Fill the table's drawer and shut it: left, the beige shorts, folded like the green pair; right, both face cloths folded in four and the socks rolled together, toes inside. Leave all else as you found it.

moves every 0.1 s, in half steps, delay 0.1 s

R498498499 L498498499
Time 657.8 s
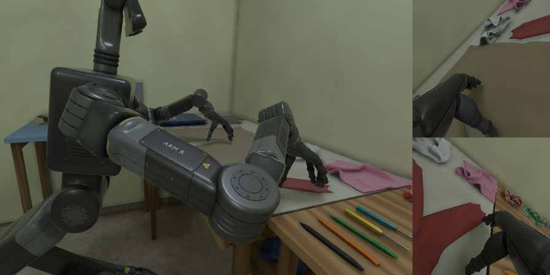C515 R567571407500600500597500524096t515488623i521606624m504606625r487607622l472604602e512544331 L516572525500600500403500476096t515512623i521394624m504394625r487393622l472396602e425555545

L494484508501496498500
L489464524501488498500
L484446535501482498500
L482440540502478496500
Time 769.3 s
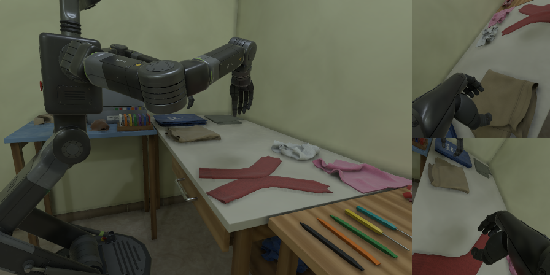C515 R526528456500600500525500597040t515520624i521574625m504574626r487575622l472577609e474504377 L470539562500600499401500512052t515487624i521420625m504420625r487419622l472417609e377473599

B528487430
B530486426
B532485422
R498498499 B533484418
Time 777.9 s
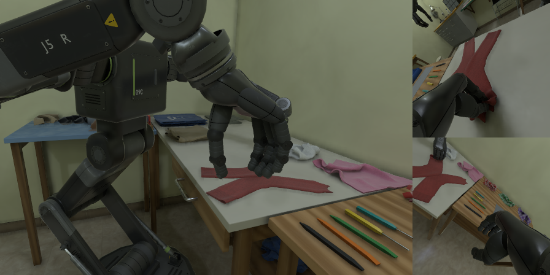C515 R510528328500600500592500540040t515520624i521574625m504574626r487575622l472577609e417504320 L564577475500600500551500586001t515465626i521450626m504449625r487453622l472451610e527502544

L497504501t504460481i498519491m501509495
hold
hold
hold
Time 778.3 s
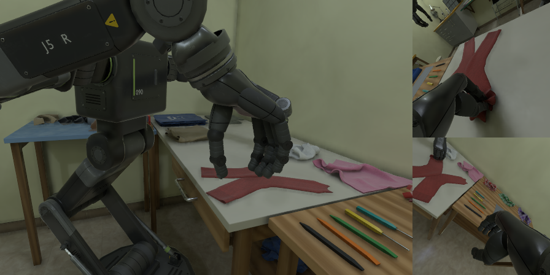C515 R510528328500600500592500540040t515520624i521574625m504574626r487575622l472577609e417504320 L564577475500600500551500586000t515463626i521448626m505449625r487453622l472451610e527502544

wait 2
L492482494500498500500
L485464489500496500500
L483448484500494500500
L483446484500494500500
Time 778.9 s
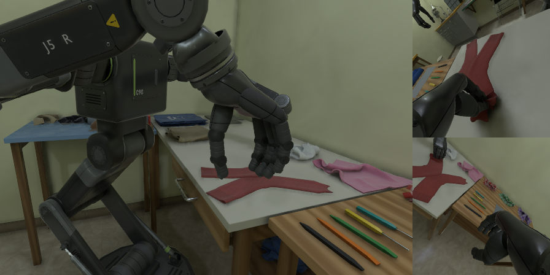C515 R511528328500600500592500540040t515520624i521574625m504574626r487575622l472577609e417504320 L562573474500600500549500587000t516462626i521447626m505449625r487453622l472451610e527501545

L483446479500492500500
L483446479499492502500
L481448478499486502500e495472511
L480448480500480500500
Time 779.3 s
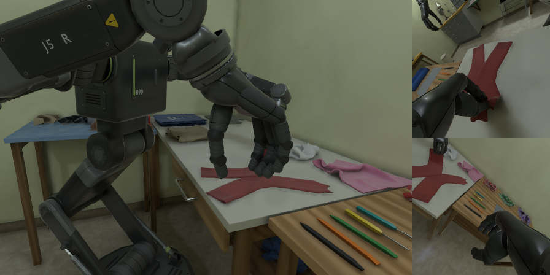C515 R511528328500600500592500540040t515520624i521574625m504574626r487575622l472577609e417504320 L559562469500600500544500590000t515462626i521447626m505449625r487453622l472451610e526496547

L479448477500474500500
L479448477500472500500
L478448477498472499500
L478448477498472499500
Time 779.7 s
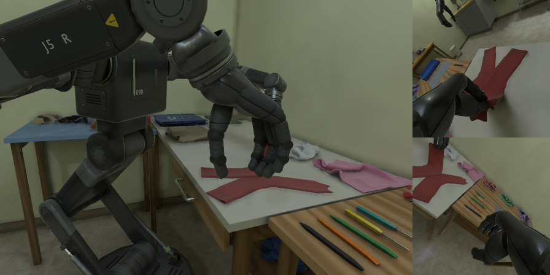C515 R510528328500600500592500540040t515520624i521574625m504574626r487575622l472577609e417504320 L555551464500600500526500596000t515462626i521447626m505449625r487453622l472451610e524491550

L478448477499472502500
L476448476499470502500e492466507
L476452476500470500500
L476452476500470500500
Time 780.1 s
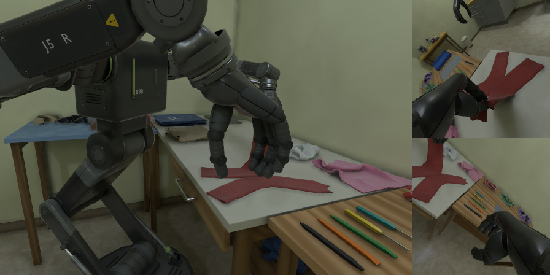C515 R511528328500600500592500540040t515520624i521574625m504574626r487575622l472577609e416504320 L550541459500600500506500600000t515462626i521447626m505449625r487453622l472451610e522485552

L475454473500470500500
L475452473500470500500
L475450473500468500500
L477452474500468500500
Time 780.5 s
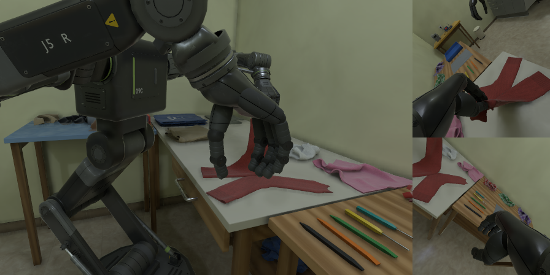C515 R511528328500600500592500540040t515520624i521574625m504574626r487575622l472577609e416503320 L546532453500600500484500599000t515462626i521447626m505449625r487453622l472451610e522479552

L477454474500468500500e501460483
L477456474500468500500e502456477
L477456474499468502500
L477454474497468501500
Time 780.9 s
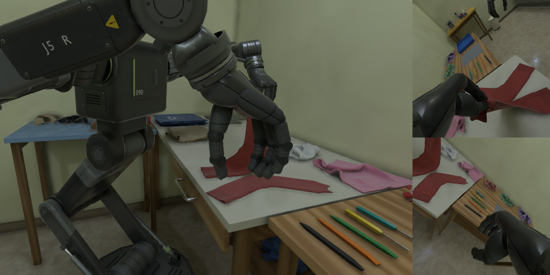C515 R510528328500600500591500540040t515520624i521574625m504574626r487575622l472577609e417504320 L541522447500600500462500593000t514462626i521447626m505449625r487453622l472451610e522471548

L478456477500468500500
L478454477500468500500
L480456476500468500500
L480456476500466500500
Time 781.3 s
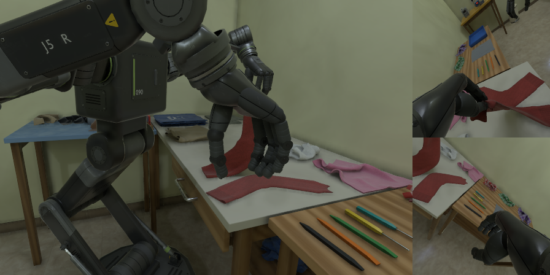C515 R510528328500600500592500540040t515520624i521574625m504574626r487575622l472577609e417504320 L537513442500600500442500581000t514462625i521448626m505448626r487453622l472451610e523463542

L479458477500468500500
L479458477500468500500e492448455
L479460477500468500500e489446451
L480462476500468500500e487450450
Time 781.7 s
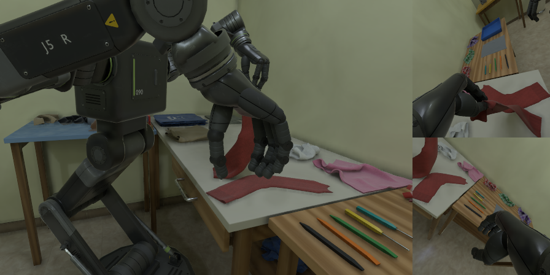C515 R510528328500600500592500540040t515520624i521574625m504574626r487575622l472577609e417504320 L533505437500600500424500566000t514462625i521448626m505448626r487453622l472451610e522453534

L482466476500470500500
L482468476500470500500
L480470476500470500500
L481474474500470500500
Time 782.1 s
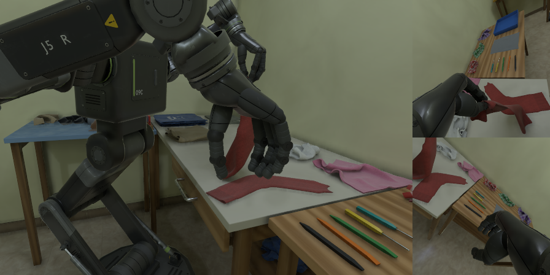C515 R510528328500600500592500540040t515520624i521574625m504574626r487575622l472577609e417504320 L529498431500600500412500547000t513462625i521448626m505448626r487453622l472451610e520444523

L479476473500470500500
L479480473500472500500
L480484471500472500500
L481486469500472500500e477472439
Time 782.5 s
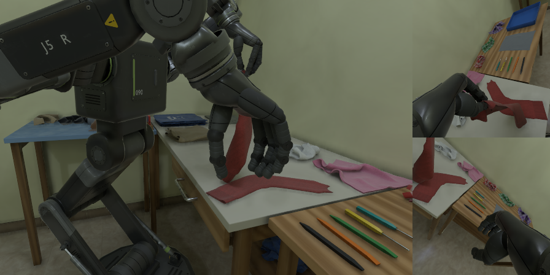C515 R510528328500600500592500540040t515520624i521574625m504574626r487575622l472577609e417504320 L525494425500600500404500528000t513462625i521448626m505448626r487453622l472451610e516437511

L480488467500474500500e474474437
L480488467500474500500
L481490465500474500500
L481490465500476500500
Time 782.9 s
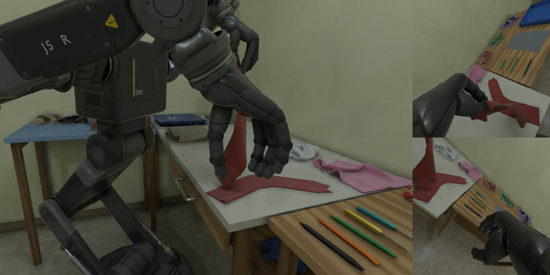C515 R510528328500600500592500540040t515520624i521574625m504574626r487575622l472577609e417504320 L521492417500600500400500509000t513462625i521448626m505447626r487453622l472451610e512432499

L481492465500478500500
L481492465500478500500
L483494466498478499500
L483496470498480499500
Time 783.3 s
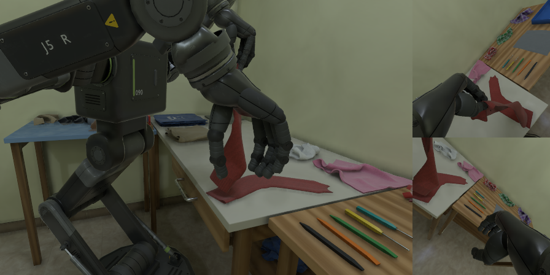C515 R510528328500600500592500540040t515520624i521574625m504574626r487575622l472577609e417504320 L518490409500600500400500492000t512462625i521448626m505447626r487453622l472451610e507431486

L490498484500488500500
L495498496
hold
hold
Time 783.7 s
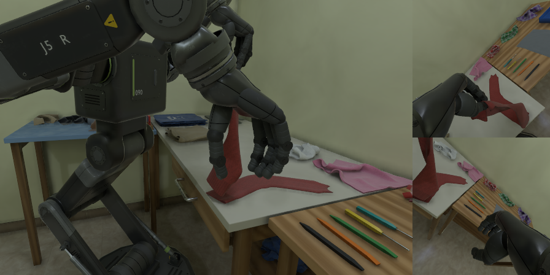C515 R510528328500600500592500540040t515520624i521574625m504574626r487575622l472577609e417504320 L516490405500600500401500485000t512462625i521448626m505447626r487453622l472451610e504431480

hold
hold
L500498504
hold
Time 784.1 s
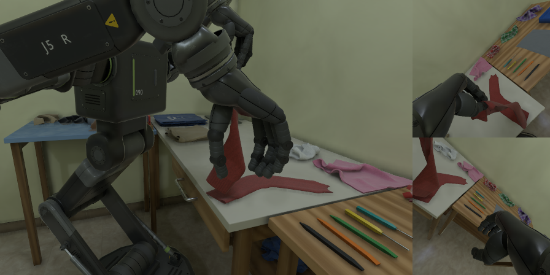C515 R510528328500600500591500540040t515520624i521574625m504574626r487575622l472577609e417504320 L516490406500600500401500485000t512462625i521448626m505447626r487453622l472451610e504431480

hold
hold
hold
L498498504
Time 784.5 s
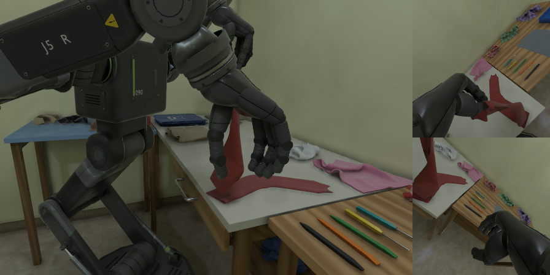C515 R510528328500600500592500540040t515520624i521574625m504574626r487575622l472577609e417504320 L516490406500600500401500485000t512462625i521448626m505447626r487453622l472451610e504431480

hold
hold
hold
hold
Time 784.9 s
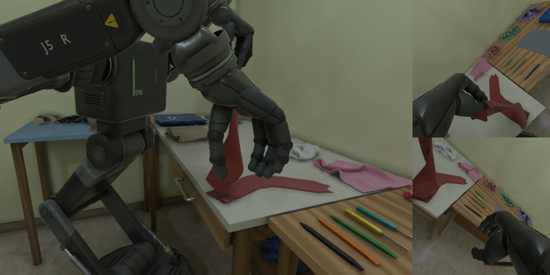C515 R510528328500600500592500540040t515520624i521574625m504574626r487575622l472577609e417504320 L516490406500600500401500485000t512462625i521448626m505447626r487453622l472451610e504431480

hold
hold
hold
hold
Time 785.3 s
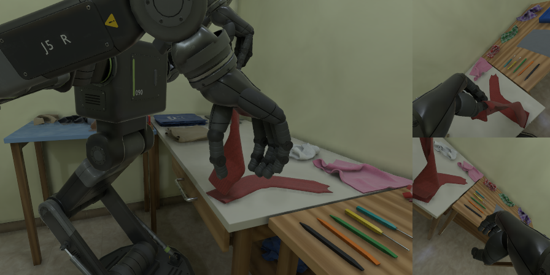C515 R510528328500600500592500540040t515520624i521574625m504574626r487575622l472577609e417504320 L516490406500600500401500485000t512462625i521448626m505447626r487453622l472451610e504431480

hold
hold
hold
hold
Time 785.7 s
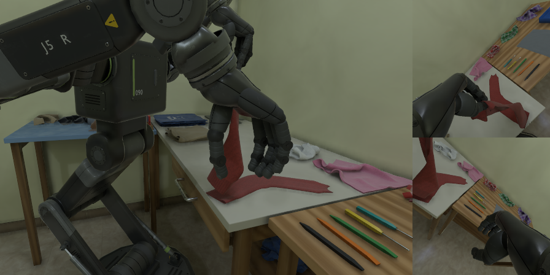C515 R510528328500600500592500540040t515520624i521574625m504574626r487575622l472577609e417504320 L516490406500600500401500485000t512461625i521448626m505447626r487453622l472451610e504431480

hold
L499500502
L499510493500496500500
L498522486500492500500e514524469
L499530484500490500500e526538466
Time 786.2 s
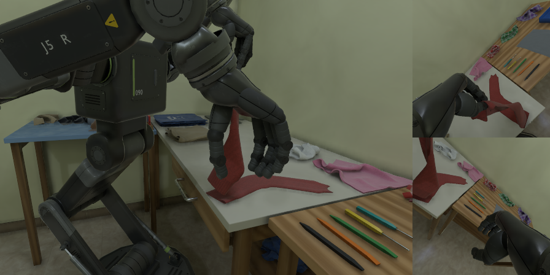C515 R510528328500600500592500540040t515520624i521574625m504574626r487575622l472577609e417504320 L516491405500600500401500484000t512461625i521448626m505447626r487453622l472451610e504431479

L500534489500492500500e528542471
L505536498498492499500e529542480
L507538508500492500500e531542485
L513538515500492500500e534542493
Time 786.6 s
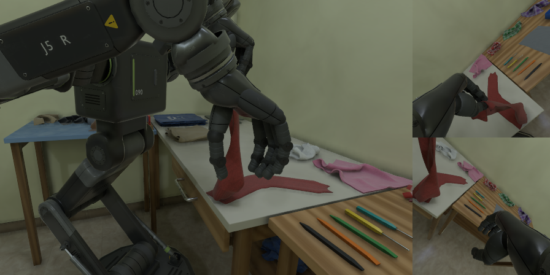C515 R510528328500600500592500540040t515520624i521574625m504574626r487575622l472577609e417504320 L517498402500600500402500478000t512461625i521448626m505447626r487453622l472451610e510439474

L518538519500492500500e529534500
L521540521
L521538521500496500500
L523538522
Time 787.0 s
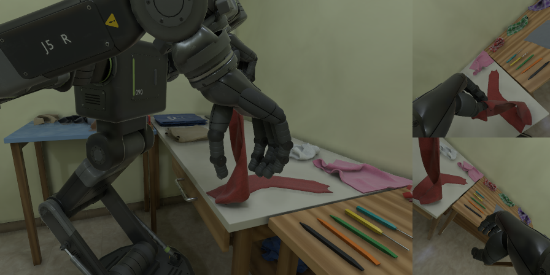C515 R511528328500600500591500540040t515520624i521574625m504574626r487575622l472577609e417504320 L520507405500600500404500473000t512461625i521448626m505447626r487453622l472451610e516446474

L524536524500502500500
L526534525
L528534526
L528534526498502499500
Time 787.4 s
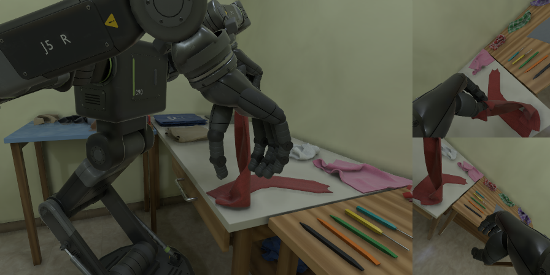C515 R510528328500600500592500540040t515520624i521574625m504574626r487575622l472577609e417504320 L525515410500600500404500473000t512461625i521448626m505447626r487453622l472451610e521450478

L528534526
L529536524500506500500
L529534524500508500500
L529534522500512500500
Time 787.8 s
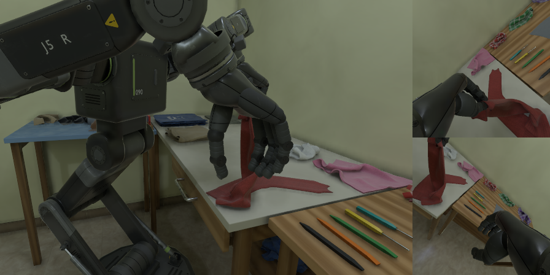C515 R510528328500600500592500540040t515520624i521574625m504574626r487575622l472577609e417504320 L532522414500600500403500475000t512461625i521448626m505447626r487453622l472451610e525454483

L528532521500514500500
L528532520500514500500
L528530520500514500500
L527530519498514499500
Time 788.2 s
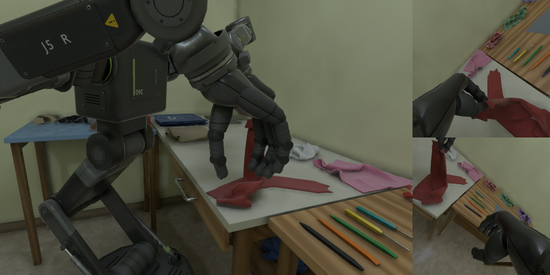C515 R510528328500600500592500540040t515520624i521574625m504574626r487575622l472577609e417504320 L538530418500600500401500485000t512461625i521448626m505447626r487453622l472451610e529458489

L527528519498512499500
L526526516500512500500
L525524513500512500500
L525524513500512500500
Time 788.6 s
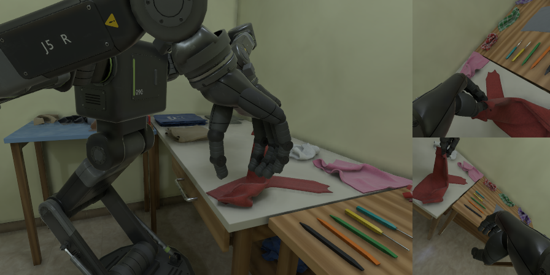C515 R510528328500600500592500540040t515520624i521574625m504574626r487575622l472577609e417504320 L544536422500600500400500494000t512461625i521448626m505447626r487453622l472451610e531462494

L520520514500510500500
L513512510
L504504506498502499500
hold
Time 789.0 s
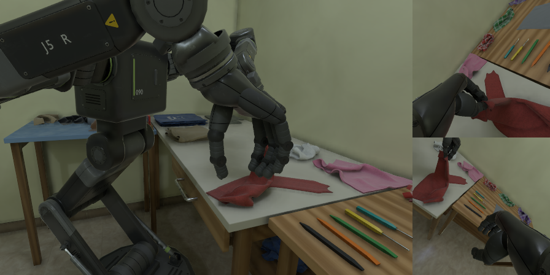C515 R511528328500600500592500540040t515520624i521574625m504574626r487575622l472577609e417504320 L548541424500600500400500501000t512461625i521448626m505447626r487453622l472451610e533466498

hold
hold
L509506504500502500500
L519516506500506500500
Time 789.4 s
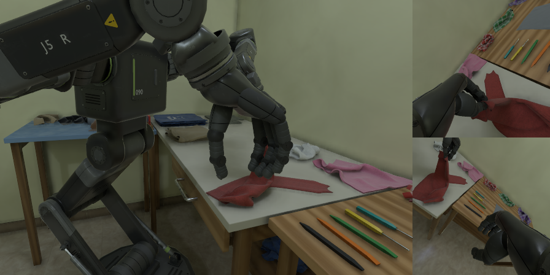C515 R510528328500600500592500540040t515520624i521574625m504574626r487575622l472577609e416504320 L548541424500600500400500501000t512461625i521448626m505447626r487453622l472451610e533466499

L526524510500508500500
L527526508500508500500
L529528509500510500500
L531530510501510498500
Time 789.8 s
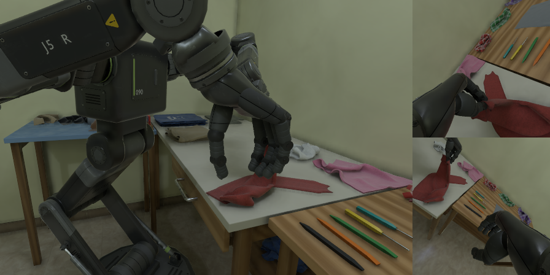C515 R511528328500600500592500540040t515520624i521574625m504574626r487575622l472577609e417504320 L554546425500600500400500507000t512461625i521448626m505447626r487453622l472451610e534469501

L532530508499510497500
L532532508498510499500
L532532508500512500500
L532532508500510500500e504518506
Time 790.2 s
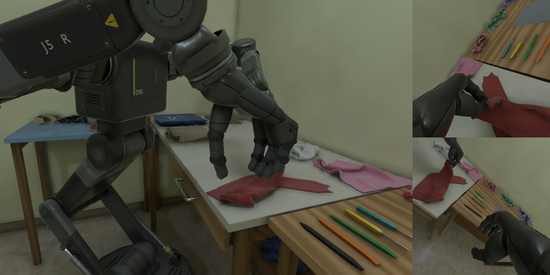C515 R510528328500600500592500540040t515520624i521574625m504574626r487575622l472577609e416504320 L560553426500600500401500514000t512461625i521448626m505447626r487453622l472451610e536474503

L531532505499508497500e503514503
L531532503498506495500
L532532501498506495500
L531530499498506495500
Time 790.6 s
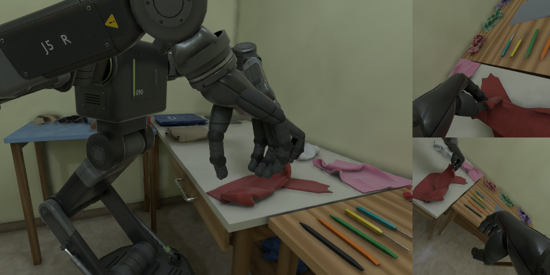C515 R510528328500600500592500540040t515520624i521574625m504574626r487575622l472577609e416504320 L567560427502600500402502520000t512461625i521448626m505447626r487453622l472451610e536478504

L532532497498506495500
L531530494498506495500
L529528494498504495500
L527526495498504495500
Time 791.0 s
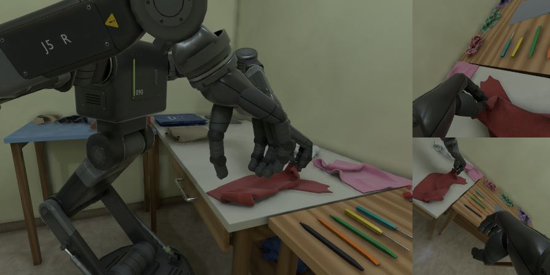C515 R510528328500600500592500540040t515520624i521574625m504574626r487575622l472577609e416504320 L574567425505600499403505524000t512461625i521448626m505447626r487453622l472451610e537483503

L525524494498504495500
L520520494498504495500e500512487
L512512497e500506487
Le500504496
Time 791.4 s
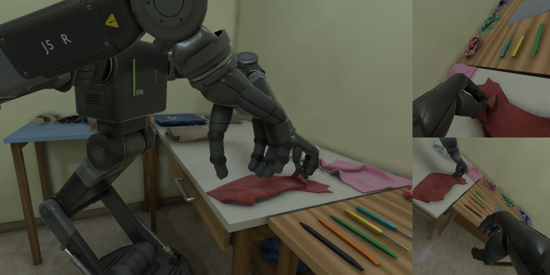C515 R511528328500600500592500540040t515520624i521574625m504574626r487575622l472577609e416504320 L579572424508600498404509527000t512461625i521448626m505447626r487453622l472451610e537488500

hold
hold
hold
L499498502501500503500t507465483i498520491
L499498502500500504500t505478490i499509496m499502497r499492501l498493501
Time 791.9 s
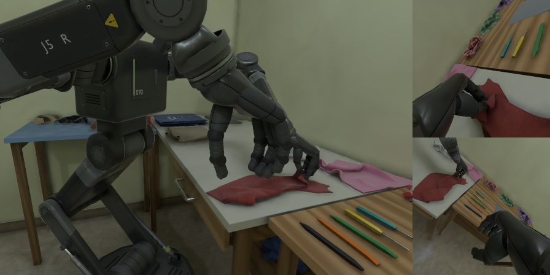C515 R510528328500600500592500540040t515520624i521574625m504574626r487575622l472577609e416504320 L580572424509600498404509527000t512461625i521448626m505447626r487453622l472451610e537488500

L500496500500500504500t503504498i500489500m499489499r499478501l497480502
L501496503502500505500t503524500i500476500m499478501r498467501l499473501
L501496503501500507500t502530501i499476500m500481500r500479499l502475499
L499496502501500507500t500523500i500482499m500486500r502492498l503486498
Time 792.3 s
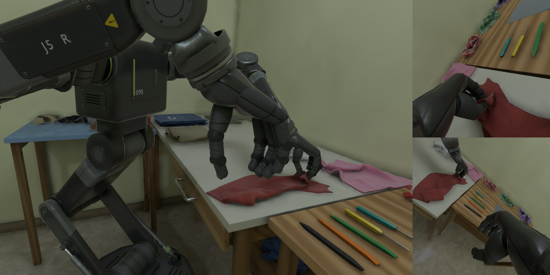C515 R510528328500600500592500540040t515520624i521574625m504574626r487575622l472577609e416504320 L580572424505600499404505527015t515466624i521438626m504436626r486432623l469432612e537488499

L499496502502500505500t500508499m500492499r502496499l502493498
L499492502502500505500
L499482502t500499500r500497500
L499468502499498502500
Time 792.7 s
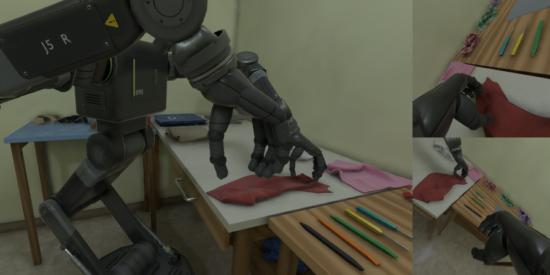C515 R510528328500600500592500540040t515520624i521574625m504574626r487575622l472577609e416504320 L580572424501600500404501527052t515487624i521420625m504421625r488420622l472417609e537487499

L497450503
L495440502500496500500e497462503
L495444502
L490456498500496500500
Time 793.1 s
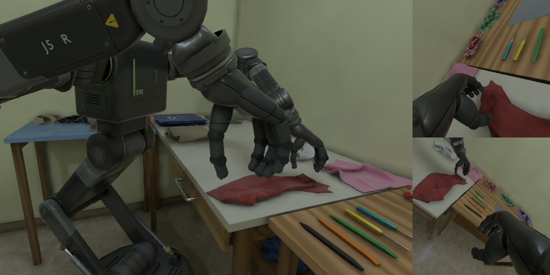C515 R511528328500600500591500540040t515520624i521574625m504574626r487575622l472577609e416504320 L579563424500600500403500525052t515487624i521420625m504420625r488419622l472417609e537482501

L482472496500496500500
L472484489500494500500
L454490481500494500500
L436492471500494500500
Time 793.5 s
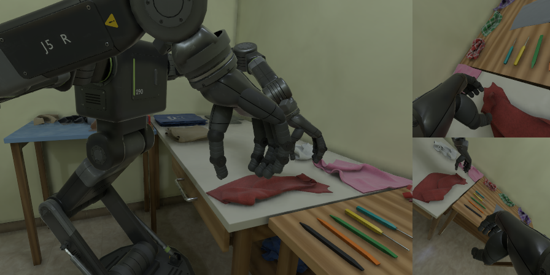C515 R510528328500600500592500540040t515520624i521574625m504574626r487575622l472577609e416504320 L576557422500600500402500522052t515487624i521420625m504420625r488419622l472417609e536478500

L422494464500494500500e493488457
L413496460500494500500e490484449
L409496459500496500500
L406496460500496500500
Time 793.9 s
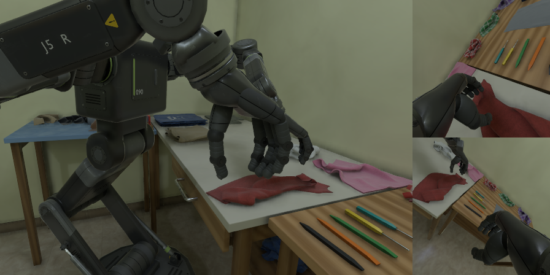C515 R510528328500600500592500540040t515520624i521574625m504574626r487575622l472577609e416504320 L561556415500600500402500518052t515487624i521420625m504420625r488419622l472417609e535476493

L412496462500494500500
L416500466499494502500
L425504472499494502500e484502449
L432510476e482506448
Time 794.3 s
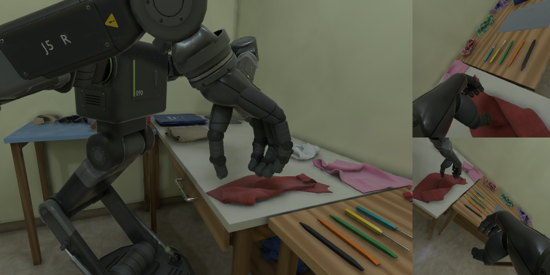C515 R510528328500600500592500540040t515520624i521574625m504574626r487575622l472577609e417504320 L543556406500600500401500514052t515487624i521420625m504420625r488419622l472417609e532476482

L436520477500498500500e482514448
L437530478500498500500
L438540481502496501500e489552457
L443538481e493568468
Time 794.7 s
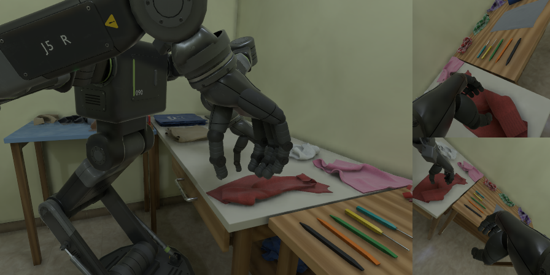C515 R510528328500600500592500540040t515520624i521574625m504574626r487575622l472577609e417504320 L529560401500600500401500512052t515487624i521420625m504420625r488419622l472417609e529478472

L465526491e494548480
Le497520492
L498498504498500499500
hold
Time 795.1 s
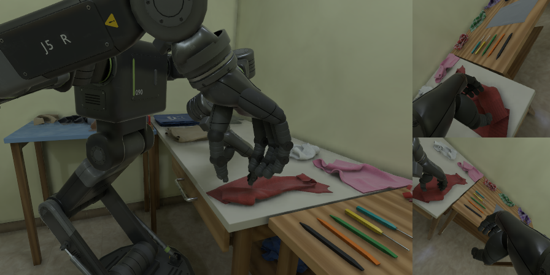C515 R510528328500600500592500540040t515520624i521574625m504574626r487575622l472577609e417504320 L522566398500600500401500510052t515487624i521420625m504420625r488419622l472417609e528487467

hold
hold
L499502502
L499506502e499516497
